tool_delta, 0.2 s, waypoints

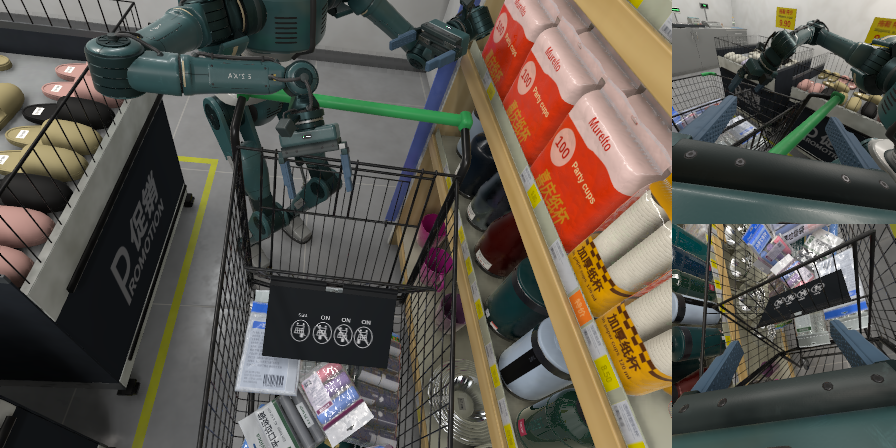R 37 581 538, 27 79 -56, -94 35 5, 107. L 224 440 836, -80 15 -57, -56 12 82, 110. Camera 1601, 9 79 61, 99 -12 0

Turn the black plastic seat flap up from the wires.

done
